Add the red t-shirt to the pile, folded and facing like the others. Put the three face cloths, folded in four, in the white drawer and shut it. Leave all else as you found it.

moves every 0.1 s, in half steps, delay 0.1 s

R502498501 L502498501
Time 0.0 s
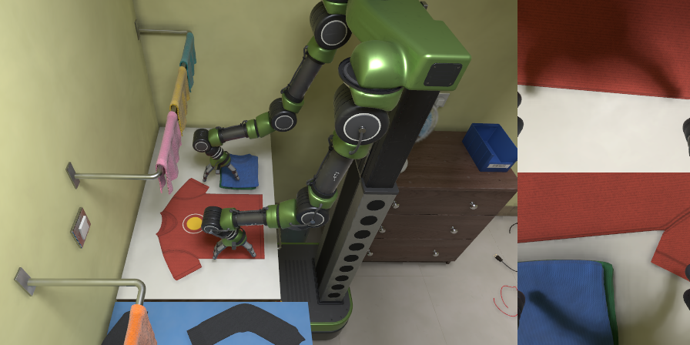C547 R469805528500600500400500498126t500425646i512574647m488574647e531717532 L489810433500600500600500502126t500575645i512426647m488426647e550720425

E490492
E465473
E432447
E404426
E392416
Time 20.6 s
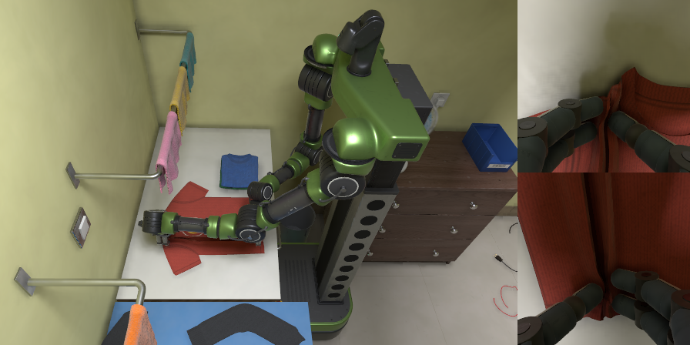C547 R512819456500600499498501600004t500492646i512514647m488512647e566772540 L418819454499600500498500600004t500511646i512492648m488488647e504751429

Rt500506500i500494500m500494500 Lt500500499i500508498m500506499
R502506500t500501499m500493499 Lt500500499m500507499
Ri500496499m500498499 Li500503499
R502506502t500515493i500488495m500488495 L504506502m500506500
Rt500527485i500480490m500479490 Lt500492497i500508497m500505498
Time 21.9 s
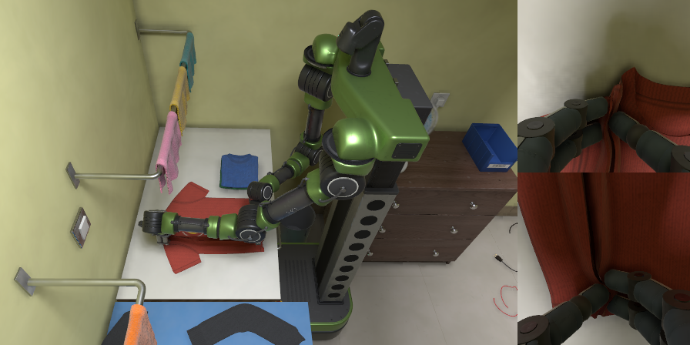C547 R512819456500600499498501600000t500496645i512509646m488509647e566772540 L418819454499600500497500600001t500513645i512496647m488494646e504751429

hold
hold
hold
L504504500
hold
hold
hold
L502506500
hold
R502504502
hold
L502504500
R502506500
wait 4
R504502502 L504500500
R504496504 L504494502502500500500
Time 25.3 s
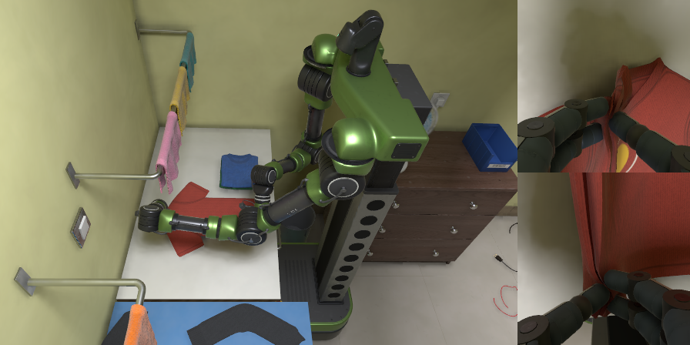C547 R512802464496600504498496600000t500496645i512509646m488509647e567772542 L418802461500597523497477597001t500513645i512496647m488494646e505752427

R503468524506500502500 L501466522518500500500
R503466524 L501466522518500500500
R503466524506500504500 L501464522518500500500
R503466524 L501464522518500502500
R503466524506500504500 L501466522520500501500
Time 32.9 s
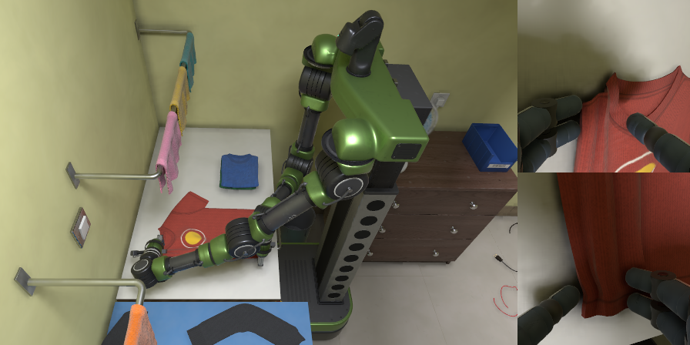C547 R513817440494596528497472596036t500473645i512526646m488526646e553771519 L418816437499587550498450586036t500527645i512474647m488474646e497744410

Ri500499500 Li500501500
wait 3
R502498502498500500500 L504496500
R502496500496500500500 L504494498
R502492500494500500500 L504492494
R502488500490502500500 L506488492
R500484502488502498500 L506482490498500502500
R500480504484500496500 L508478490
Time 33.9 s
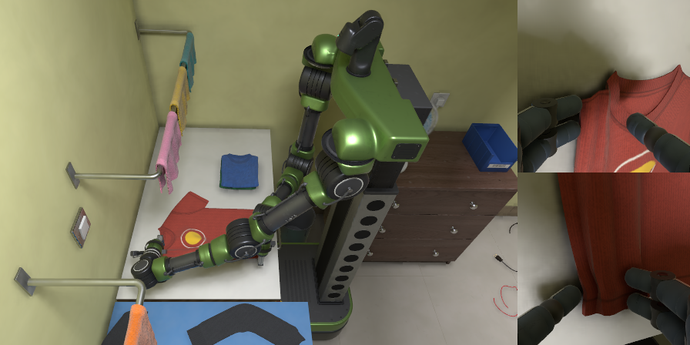C547 R513816440494597525497475597036t500473645i512526646m488526646e554771520 L418815436499587550498450587036t500527645i512474647m488474646e498745410

R500476506484500496500 L508474490
R502474506482500496500 L508472490498500500500
R502472506482500496500 L508470490
R502470508482500496500 L508470490496500500500
R500468510482500496500 L508470492
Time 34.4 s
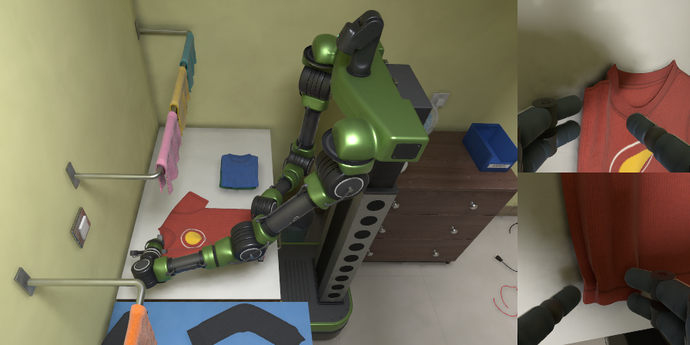C547 R513812440497599512497487599036t500473645i512526646m488526646e556772525 L419810434498587549498451587036t500527645i512474647m488474646e502749410

R500466512482500496500 L510468494
R502468512482500496500 L508468496498500500500
R500468512484502496500 L508470498
R500472512486502498500 L508474500
R500478510490500498500 L506478500498500500500
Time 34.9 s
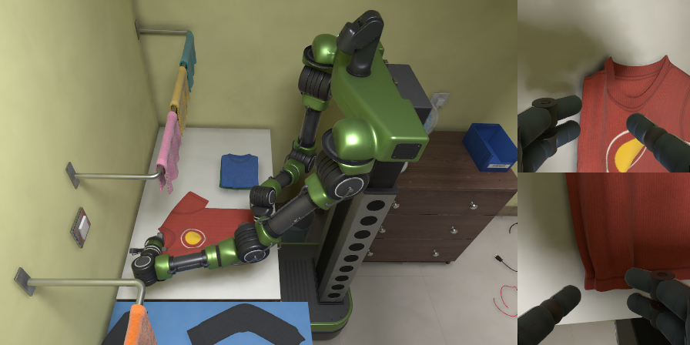C547 R513805442499600500498500600036t500473645i512526646m488526646e558772530 L420804432498588547498453588036t500527645i512474647m488474646e505751410

R502484506494500498500
L502490502
L502496502
hold
hold
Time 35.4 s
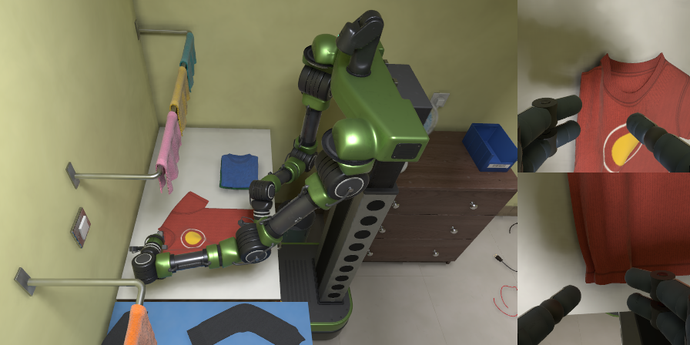C547 R513803443500600497498503600036t500473645i512526646m488526646e559772531 L421802432498588547498453588036t500527645i512474647m488474646e506751410

R498498516t500494500i500506500m500506500 L506498500t500506500i500494500m500494500
R493498530498500500500 L508498498498500500500
R485500552 L514496496496500500500
R480500571 L520496495492500500500
R470500587498500502500 L528498495492500498500
R462498595 L534498497490500498500
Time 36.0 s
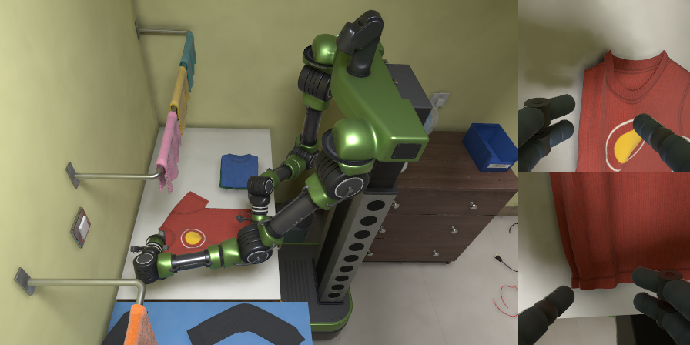C547 R510803451501600496498504600048t500467645i512531646m488532646e562772536 L423802431498590544498456590048t500533645i512468647m488468647e509754411

R455498597498500502500 L540498499490500498500
R450498591498500500500 L544498499488500500500
R446498583498500500500 L548498501490500500500
R442500574498500500500 L552498501488500500500
R438500562 L554498505488500498500
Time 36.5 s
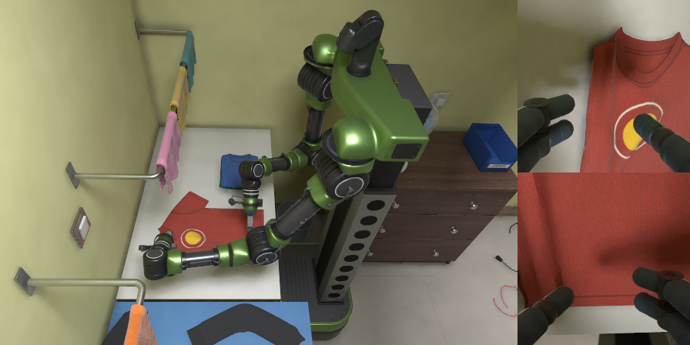C547 R502802468500600494498506600048t500467645i512532646m488532646e567772539 L430802431499592538498462592048t500533645i512468647m488468647e515758412

R433500552 L558498506488500498500
R423500546 L564498510488500498500
R415500540 L570498516488500498500
R405502539 L577500522488500498500
R399502535 L581500528488500500500
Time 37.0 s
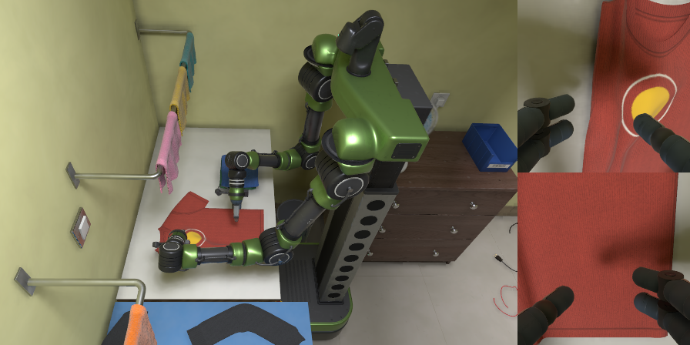C547 R485803479500600493498507600048t500467645i512532646m488532646e559772533 L443802432499596529497470596048t500533645i512468647m488468647e529766417

R393502531 L587500532488500500500
R391502529502500502500 L591502536486500500500
R391502523 L591502538486500498500
R395502521 L591502540486500498500
R400502515 L589502542488500498500
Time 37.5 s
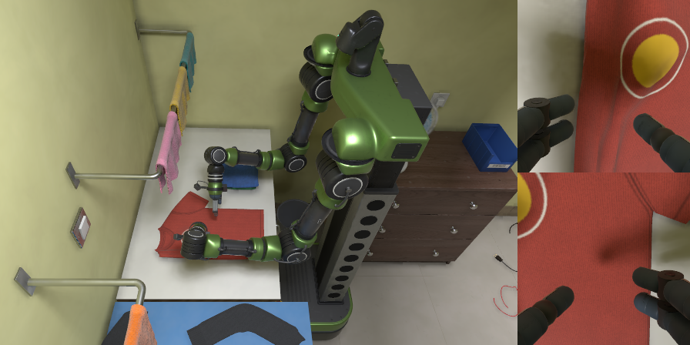C547 R465804484500600493498507600048t500467645i512532646m488532646e545771529 L459802438499598521497479598048t500533645i512468647m488468647e543770421

R408504508502500500500 L587502544488500498500
R416504504 L585504544490500498500
R422504498504500502500 L583504546490500500500
R426506496 L581506550492502500500
R430506494504500502500 L581508554492502500500
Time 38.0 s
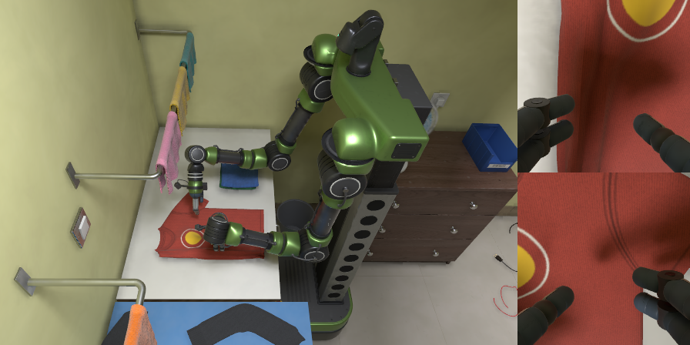C547 R445805486500600495498505600048t500467645i512532646m488532646e526765526 L477803447500599512497488599048t500533645i512468647m488468647e563772424

R434508492 L580510558492500498500
R436508490 L580512562494500498500
R438510486502500502500 L578514566494500500500
R440510484504500502500 L580516570494500500500
R443512479 L578516572492500500500
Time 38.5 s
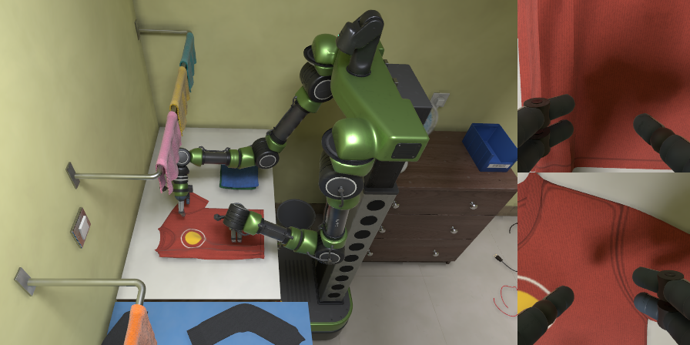C547 R432807484500600497497503600048t500467645i512532646m488532646e516760523 L492805458500600507497493600048t500533645i512468647m488468647e575772422

R447512475 L578516574492500500500
R455512475502500500500 L572516572494500500500
R461510475 L564516566496500500500
R471508479502500502500 L551512555496500500500
R480506483502500502500 L539508541
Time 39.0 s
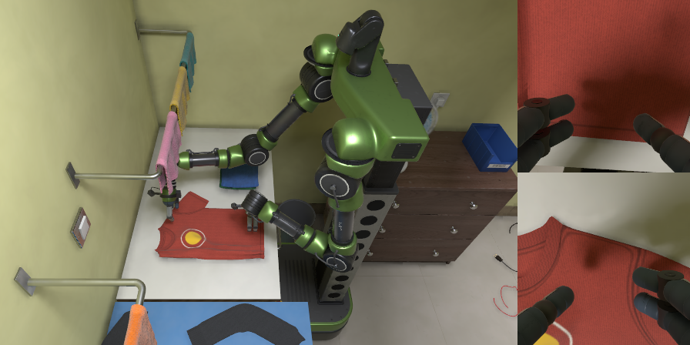C547 R422809480500600499497501600048t500467645i512532646m488532646e505753520 L506809472500600501497499600048t500533645i512468647m488468647e582770414

L525504525
L512502514
R500498498
R500498500
hold
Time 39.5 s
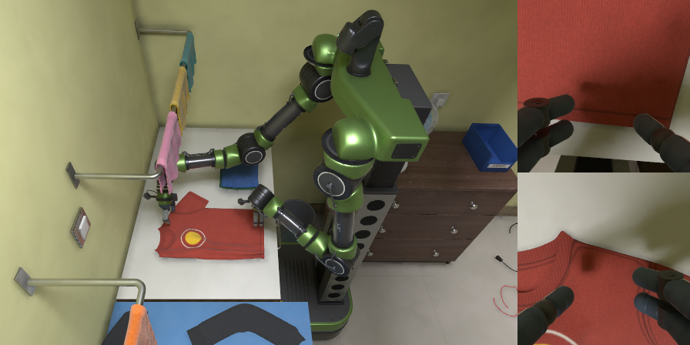C547 R419810477500600500497500600048t500467645i512532646m488532646e502750518 L511810478500600500497500600048t500533645i512468647m488468647e581770411

hold
R504510500 L502510500
R504520500 L502522500
R506528500 L502530498
R504530500 L502532498
R506532500 L502532498
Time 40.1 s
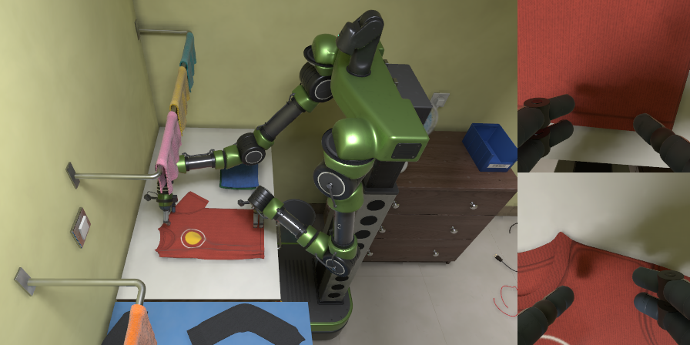C547 R419813477500600500497500600048t500467645i512532646m488532646e502750518 L511813478500600500497500600048t500533645i512468647m488468647e582770411

R506530500 L502532498
R504522500 L502524500
hold
hold
hold
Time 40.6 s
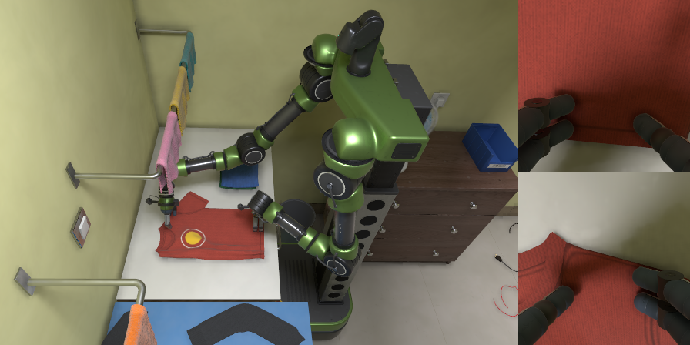C547 R419819477500600500497500600048t500467645i512532646m488532646e502750518 L511819477500600500497500600048t500533645i512468647m488468647e582769410

R502498502
hold
L502500500
R502502500 L502502500
R502504500 L502504500
R502506500 L502506500
R502508500 L502506500
L502506500
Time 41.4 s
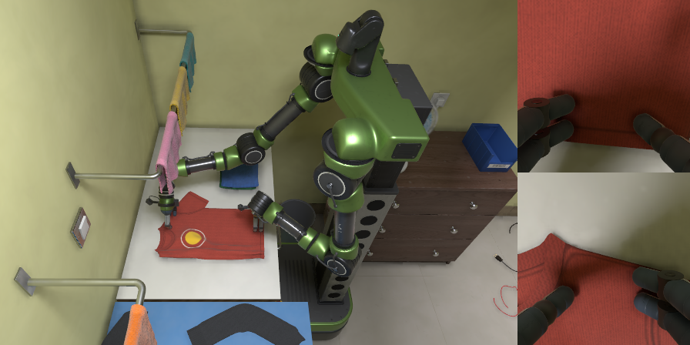C547 R419819477500600500497500600048t500467645i512532646m488532646e502750518 L511819477500600500497500600048t500533645i512468647m488468646e582769410

L502506500500500498500
R502504502500500498500m500500501
hold
Ri500501501
Lm500500501
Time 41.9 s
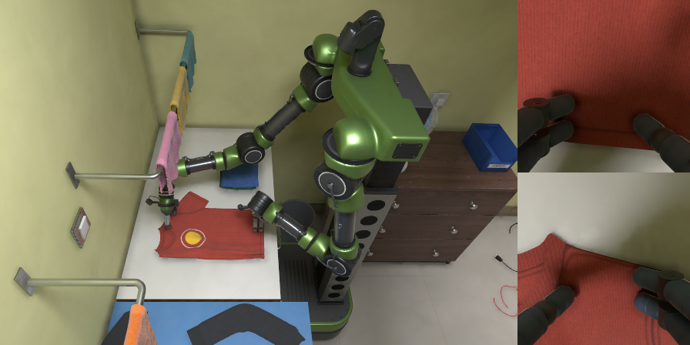C547 R419819477500600500497500600048t500467645i512532646m488532646e501749518 L511819477500600500497500600048t500533645i512468646m488468646e582770411

hold
Rt500500501 Lt500500501
Li500499501
Rt500504500i500496500m500496500 Lt500496500i500503500m500504500
R502504498t500506500i500495500m500495500 L502504498t500494500i500505500m500505500
R504506496i500495500m500495500 L502504496
R504506494t500505500i500494500m500495500 L502504494t500495500i500504500m500505500
R504504494t500506500i500494500m500495500 L504506494t500494500i500504500m500505500
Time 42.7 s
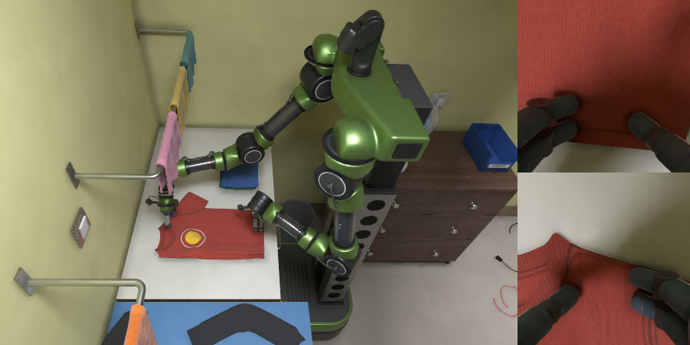C547 R419819477500600500497500600040t500471646i512528647m488529647e501749517 L511819477500600500497500600040t500529646i512471646m488471646e582770411

Ri500495500m500495500 L504504494t500494500i500504500m500505500
R504506496t500505500i500495500m500495500 L504504494t500494499i500504500m500505500
R504506494t500505500i500495500m500495500 L502504494t500494499i500504500m500505500
R504506494t500505500i500495500m500495500 L502504494t500495500i500504500m500504500
R504504494t500505500i500495500m500495500 L502504494t500496500i500504500m500504500
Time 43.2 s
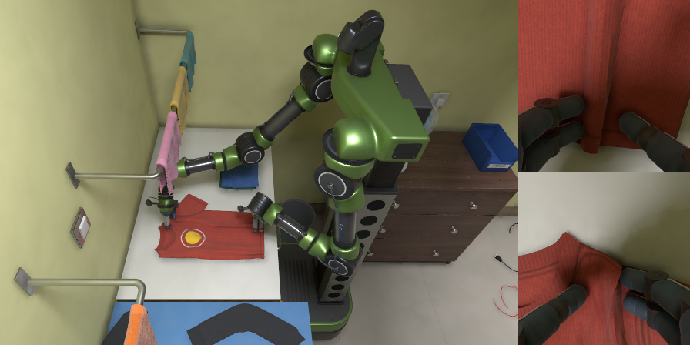C547 R419819476500600500497500600027t500478646i512521647m488522646e501749517 L511819476501600500497500600027t500521645i512476646m488477646e583769410

R504506496t500505500i500495500m500496500 L502504494t500496501i500504501m500504501
R504506496t500505500i500495500m500496500 L502504494t500495500m500504501
R504506496t500505500i500495500m500496500 L502504494t500495500i500504500m500504500
R504506496t500505500i500495500m500496500 L502506494t500494500i500505500m500505500
R504506496t500505500i500495500m500496500 L502504494t500495500m500505500
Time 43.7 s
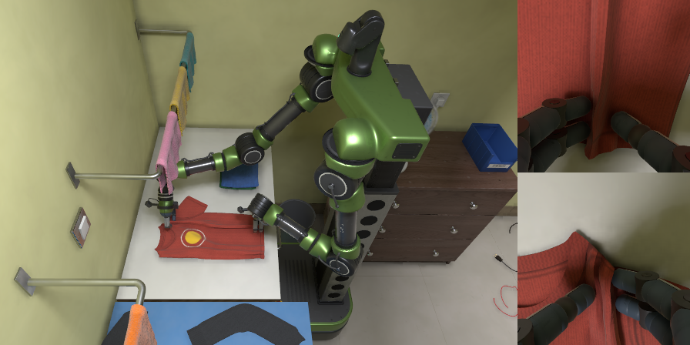C547 R419819474500600500497500600012t500486645i512513647m488515646e500748516 L511819474501600500497500600013t500513645i512482646m488483646e584769410

R504506496t500505500i500495500m500496500 L502504494t500495500i500504500m500504500
R504506496t500505500i500495500m500496500 L502504494t500495500i500504501m500504501
R504506496t500505500i500494500m500496500 L502504494t500495500i500504501m500504501
R504506496t500501500i500494499m500496500 L502506494t500495500i500504500m500505500
R504506496i500498499m500495500 Lt500494500i500505500m500506500
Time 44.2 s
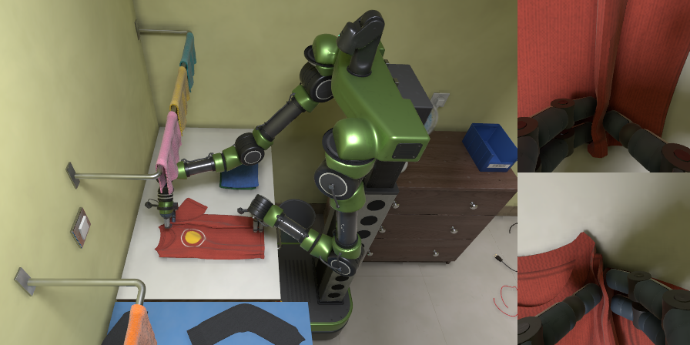C547 R419819473500600500497500600003t500490646i512509648m488511647e500748516 L511819473500600500497500600002t500507646i512488647m488488647e585769410

Rm500494500 L502506496t500498499i500506500m500506500
Rt500500499m500494499 Lm500504500
Rm500493499 L502506498t500495498i500503499m500503499
Rt500508497i500493498m500494498 Lt500482492i500510495m500511495
Rt500520490i500484493m500486493 Lt500471483i500519490m500520489
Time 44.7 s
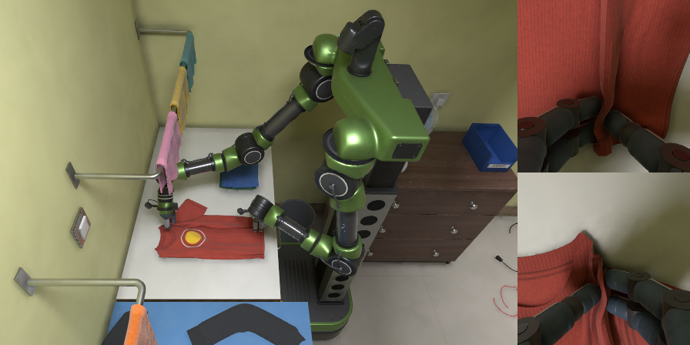C547 R419819473500600500497500600003t500488646i512509647m488507647e500748515 L511819472500600500497500600000t500508647i512490647m488491648e585769410

Rt500530482i500476487m500478487 Lt500465475i500526485m500527484
Rt500532479i500475485m500475485 Lt500466476m500526485
Ri500475486m500475486
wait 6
R502500500 L504500498
R502496498498500500500 L504496496
R502488496 L504488494
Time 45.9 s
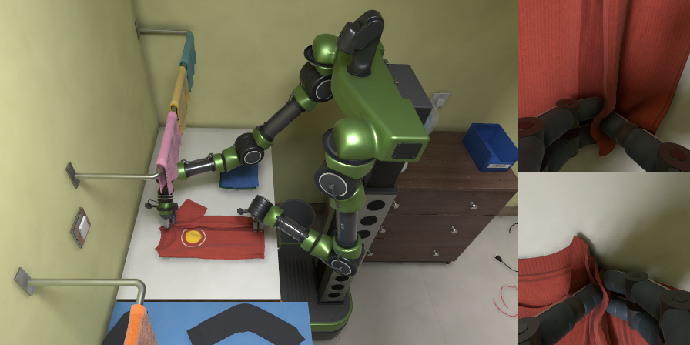C547 R419819472500600500497500600000t500491645i512507646m488507646e500748515 L511819472500600500497500600000t500505646i512491646m488492646e585769410

R502482492496502502500t500531480 L504480494498502502500
R502472490494502502500 L504474494
R504468488492500500500 L504470492
R502466488488500500500 L504468490498500502500
R502466488486500500500 L504466488498500502500
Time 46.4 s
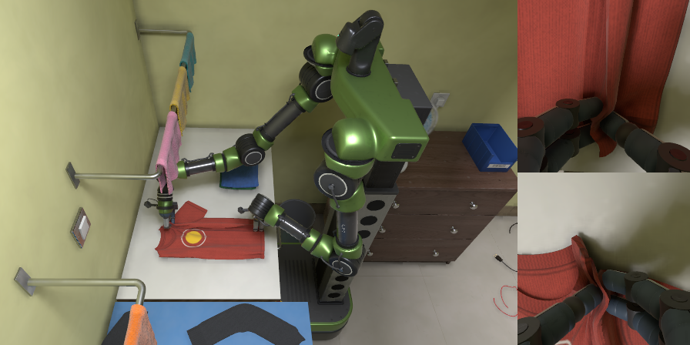C547 R420816471500600497498503600000t500491645i512507646m488507646e501749516 L512815471500600500498500600000t500505646i512491646m488492646e586769410

R500466486484500500500 L504466486496500504500
R502466486484500500500 L504466486
R502466484484500500500 L504468484496500504500
R502466484484500498500 L504468484496500502500
R502468484484500498500 L504468484496500502500
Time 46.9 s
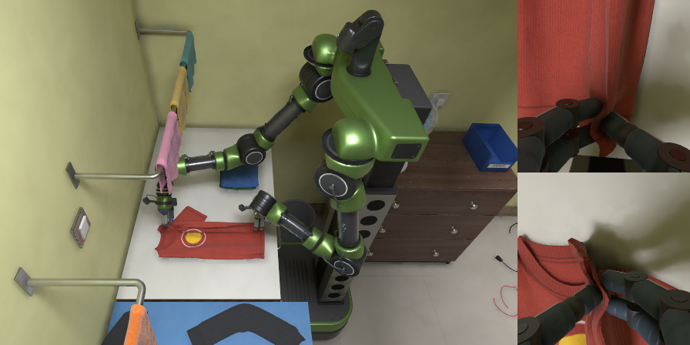C547 R420808467500599486498514599000t500491645i512507646m488507646e502750517 L512808468497600498498502600000t500505646i512491646m488492646e588768410

R502468484482500498500 L504468484496500502500
R502468482482500500500 L504468482496500504500
R502468482482500500500 L506468482496500504500
R502468482484500500500 L506468482496500504500
R501468480484500500500 L503470480496500504500
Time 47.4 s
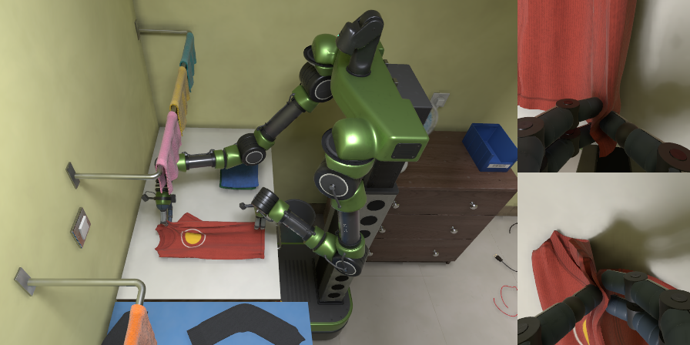C547 R419803463500597475498525597000t500491645i512506646m488507646e502750518 L512802464495600495498504600000t500505646i512491646m488492646e589768410

R501470480484500500500 L503470480
R501470480482500500500 L503470478498500504500
R501472478482500498500 L503472478496500504500
R501472478482500498500 L503472478
R501474476482500498500 L503474478496502504500
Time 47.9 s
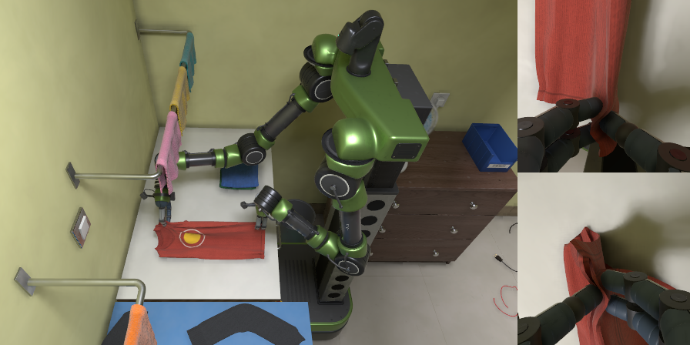C547 R419796458501593463498537593000t500491644i512506646m488507646e502750518 L512796460492599493498507600000t500505646i512491646m488492646e591767410

R501476476484500500500 L503476476496502504500
R501478474484500500500 L503478474496502504500
R503480472484500500500 L503480472496500504500
R503480472482500500500 L503480472496500506500
R503482470484500500500i500477487 L503482472
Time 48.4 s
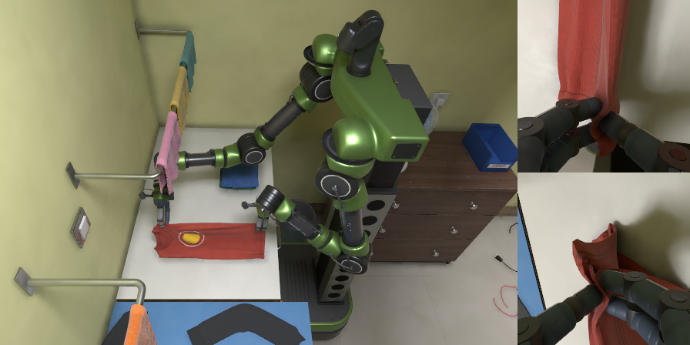C547 R419792453501588453498547588000t500491644i512506646m488507646e502750518 L513791454490599491498509600000t500505646i512491646m488492646e593767412

R501484472484500500500 L501484474496500504500
R501486474486500500500 L501490476
R501488478488500500500 L502494484498500502500
R502492484492500500500
R502494490
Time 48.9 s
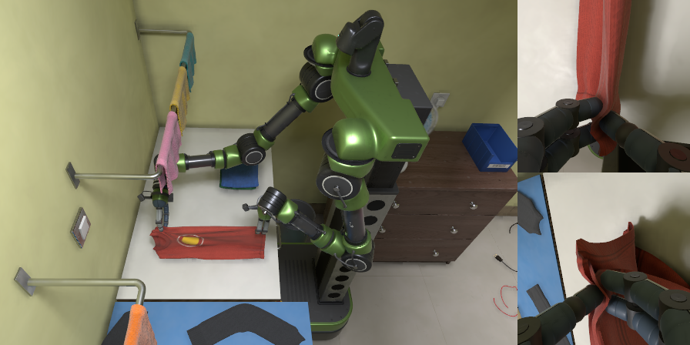C547 R420789447501583444498556583000t500491644i512506646m488507646e502750517 L512789449487599490498510599000t500505646i512491646m488492646e595766413

hold
L502500500
hold
hold
hold
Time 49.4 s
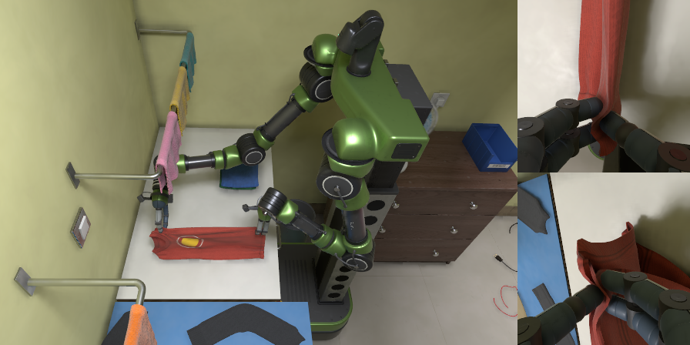C547 R420789446501582443498557582000t500491644i512506646m488507646e502750517 L512789449487599489498510599000t500505646i512491646m488492646e596766413

hold
R502502502 L502502502498500500500
R502506504 L502506502496500500500
R502512506498500500500 L502514504494500500500
R500518510 L502520506492500500500
R500524512 L502524510492500500500
R500526514 L502528512490500498500
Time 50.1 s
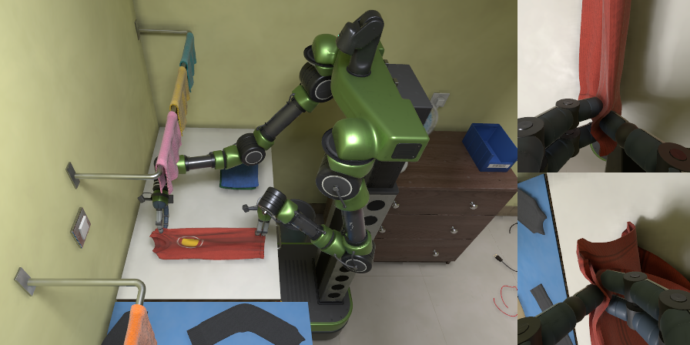C547 R419791447501582443498557582000t500491644i512506646m488507646e502750517 L512792450487598485498514599000t500505646i512491646m488492646e595766411

R502526516 L502528514490498498500
R502528518 L502528516490498498500
R503526520502500500500 L502528518490500498500
R501526522 L501526520492500498500
R501524524 L501526524492500498500
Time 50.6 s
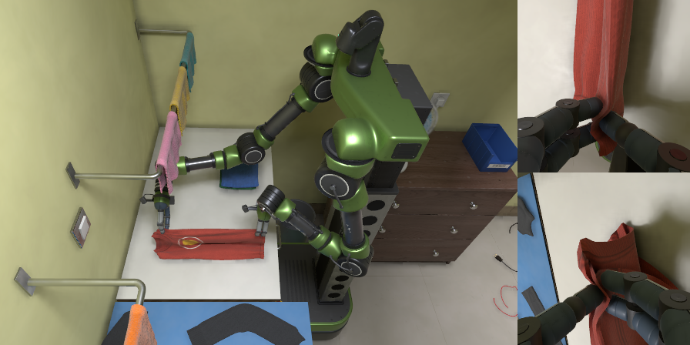C547 R419797450501582443498557582000t500491644i512506646m488507646e502750518 L512797452489597479498521598000t500505646i512491646m488492646e592767409

R501524526502500500500 L501524526492500498500
R501522526 L503526528492500498500
R501522528502500500500 L501524528492500498500
R501522528502500500500 L501524528492498498500
R501522528504500500500 L501522528492500498500
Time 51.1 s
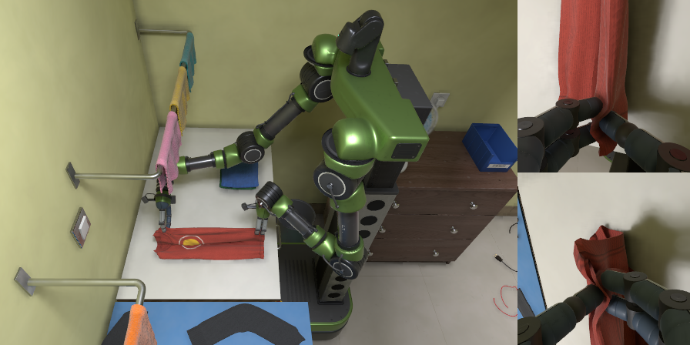C547 R419802455501583444498556583000t500491644i512506646m488507646e501750520 L512802457490596474498526596000t500505646i512491646m488492646e587768408

R501522528 L501522528492500498500
R501520528 L501522528492500498500
R503520528502500500500 L503522528492500498500
R503520528502500500500 L503522528494498498500
R501520528504500500500 L503522526494498498500
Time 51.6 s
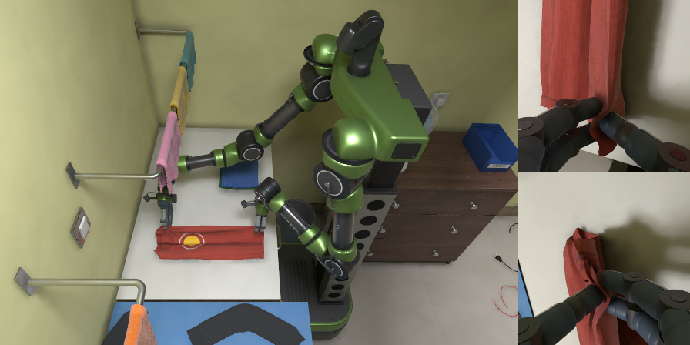C547 R419807462502584445498555584000t500491644i512506646m488507646e501750523 L512808463492594467498533595000t500505645i512491646m488492646e580770409

R501518528 L501522526494498498500
R501518526 L501520526494500498500
R501518528504500500500 L501520528496500498500
R501518528 L501520528496500498500
R501516530504500502500 L501520528494500498500
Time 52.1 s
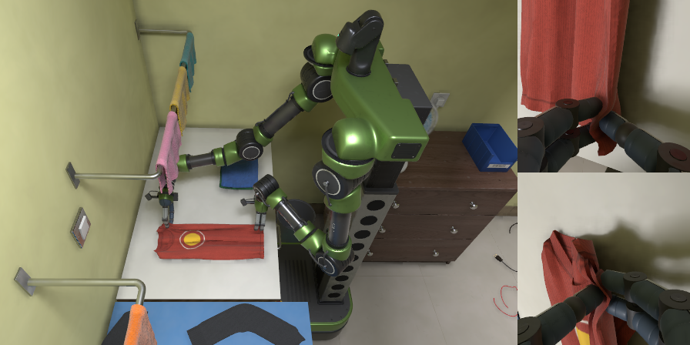C547 R419811467502585447498553585000t500491644i512506646m488507646e500750525 L512812468493593464498536593000t500505645i512491646m488492646e575771412

R501518530 L501520526494500498500
R503518528 L503518528494500498500
R503516526502500500500 L503516526
R501512524 L503514522496500498500
R501510520504500500500 L500512518
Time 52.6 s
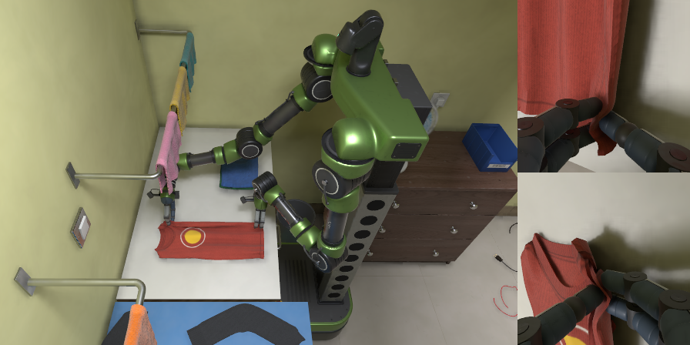C547 R419815473501586449498551586000t500491644i512506646m488507646e500750527 L512816474495592460498540592000t500504645i512491646m488492646e571772415

R500506516 L500508514
L502506508498500500500
R502500504 L502502504
hold
hold
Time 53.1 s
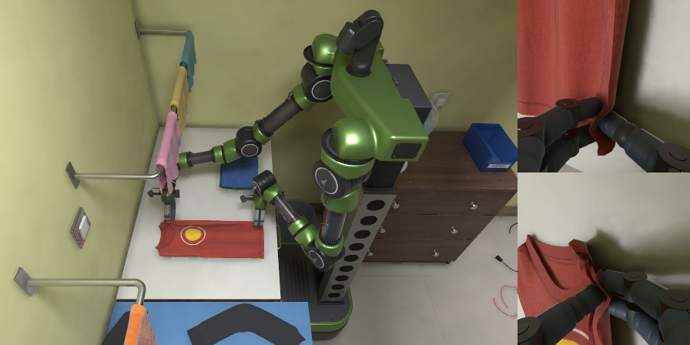C547 R419816475501586450498550586000t500492644i512506646m488507646e500750527 L512817475495591459498541591000t500504645i512491646m488492646e569772416

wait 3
Rt500526484i500481489m500479488 Lt500472481i500522489m500522488
Rt500509494i500497496m500495495 Lt500492492i500506495m500506495
Rt500488500i500515500m500514499 Lt500516499i500488499m500487499
Rt500479502i500521501m500520501 Lt500524501i500482501m500480501
Rt500477502i500522501m500521501 Lt500526502i500479502m500478502
Rt500487501i500512501m500512501 Lt500514501i500489501m500488501
Rt500496500i500504500m500504500 Lt500506500i500496500m500496500
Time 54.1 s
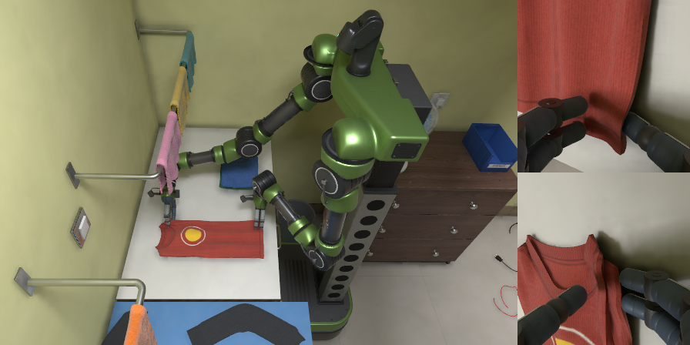C547 R419816475501586450498550586033t500474645i512525646m488524646e500750527 L512817475495591459498541591032t500524645i512475646m488475647e569772416

Rt500501500 Lt500504501
Ri500499500 Lm500501500
Lt500504501
Lt500505501
hold
R502498502 L502500502
R500496506 L502498506500498500500t500506502
R500492510 L502494508502498498500
R500486514 L500490510
R502482516502500500500 L500484510506498498500t500505501
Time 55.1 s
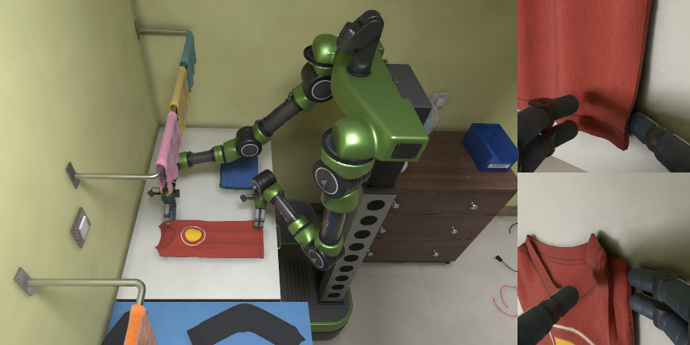C547 R419816475501586450498550586040t500471645i512528646m488529646e500750528 L512816476496591459498541591040t500529646i512471647m488472647e569772417

R504478518506500500500 L500478510508498498500t500503500
R506474516 L500472508510500498500t500498499
R508472516508500502500 L500470506510500498500t500496499
R508470514 L498468506510500498500
R510468514508500500500 L496466504512498498500
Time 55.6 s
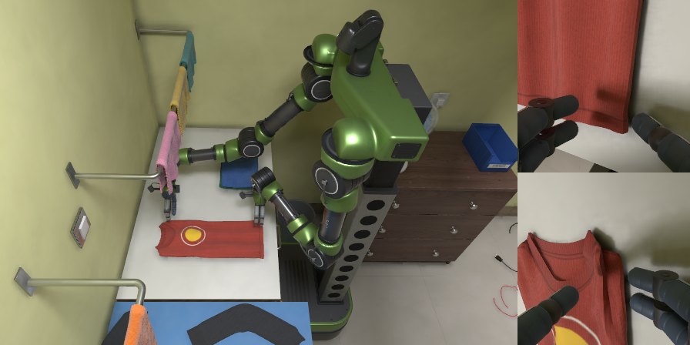C547 R419811479501588452498548588040t500471645i512528646m488529646e502752529 L512812478497593464498536593043t500531646i512471647m488472647e568772418

R512468512506500500500 L496464504512498498500
R514466510508500500500 L494464502512498498500
R516466508506500500500 L494464502510498498500
R516466506506500500500 L494464500510500498500
R514470504 L496468500508500498500
